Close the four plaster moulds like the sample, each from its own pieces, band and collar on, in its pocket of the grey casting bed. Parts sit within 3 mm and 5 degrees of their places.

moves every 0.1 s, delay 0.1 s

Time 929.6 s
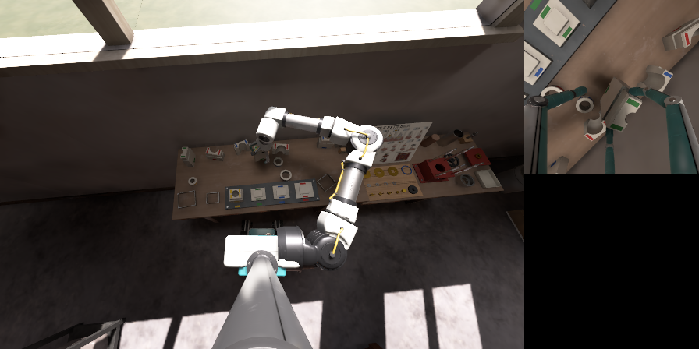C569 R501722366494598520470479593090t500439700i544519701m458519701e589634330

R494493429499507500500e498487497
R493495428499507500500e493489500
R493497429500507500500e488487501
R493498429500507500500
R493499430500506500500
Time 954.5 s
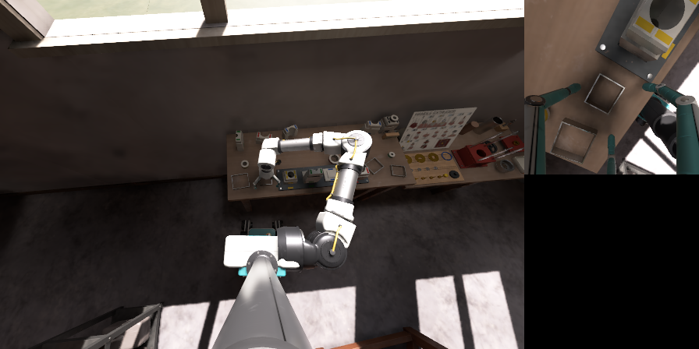C569 R506753336500600500509500400135t500426700i564537699m436536700e588645332

hold
hold
hold
hold
Rt500507499i481490501m520489501
Rt500507500i480489502
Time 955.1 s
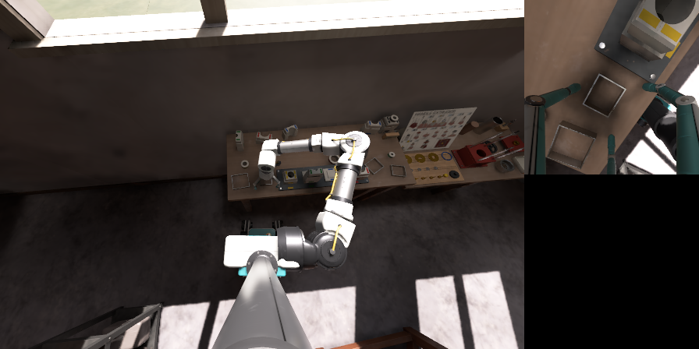C569 R506755336500600500509500400133t500427700i563536700m437536700e587647333

Rt500504500i483490500m517491500
Ri492495499m507496499
hold
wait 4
R500502499
R500505499500500499500
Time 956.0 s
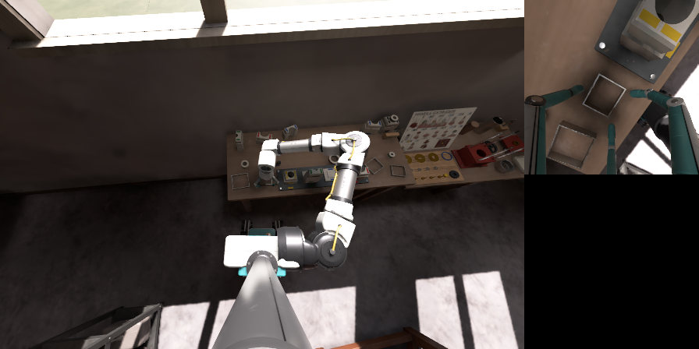C569 R506755336500600500509500400096t500433700i541524700m459524699e587647333

R501511499
R500515500
R500515499
R499512499
R499507499
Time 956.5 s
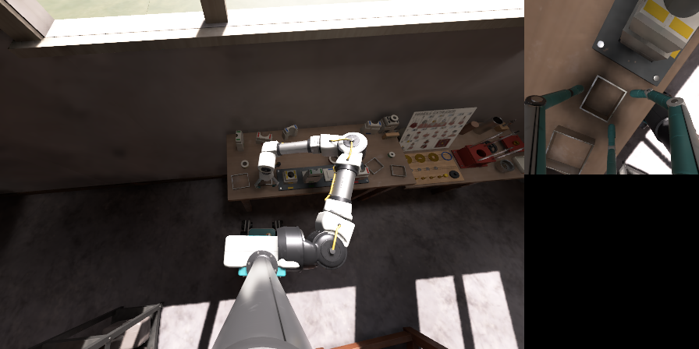C569 R506759336500600500509500400096t500433700i541524700m459524699e587649333

hold
hold
hold
Rt500514500i490494500m510494500
Rt500516500i484491500m515491500
